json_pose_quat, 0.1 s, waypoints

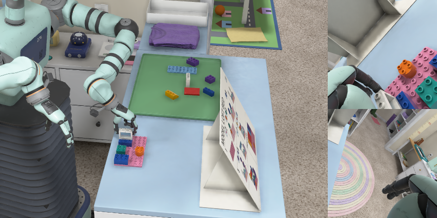R 413 -391 271, 0 0 -100, 93 -38 0, 81, tips 13 -10 103, 18 89 104, 3 90 105. L 486 -60 55, 1 1 -100, -97 -23 -1, 29, tips 12 -9 104, 12 -65 105, 6 -37 53. Base. Camera 1026 -1397 1204, -23 77 -59, 95 31 3
{"right": {"position": [0.413, -0.391, 0.271], "rotation": [0.001, -0.830, -0.558, 0.000], "gripper": 0.081, "thumb": [0.013, -0.010, 0.103], "index": [0.018, 0.089, 0.104], "middle": [0.003, 0.090, 0.105]}, "left": {"position": [0.486, -0.060, 0.055], "rotation": [0.006, -0.784, 0.621, 0.001], "gripper": 0.029, "thumb": [0.012, -0.009, 0.104], "index": [0.012, -0.065, 0.105], "middle": [0.006, -0.037, 0.053]}, "base": [0.000, 0.000, 0.000]}

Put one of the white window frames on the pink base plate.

{"right": {"position": [0.414, -0.390, 0.271]}, "left": {"position": [0.486, -0.060, 0.054], "rotation": [0.003, -0.785, 0.619, -0.002], "gripper": 0.031, "thumb": [0.012, -0.008, 0.104], "index": [0.012, -0.067, 0.105], "middle": [0.006, -0.036, 0.054]}}
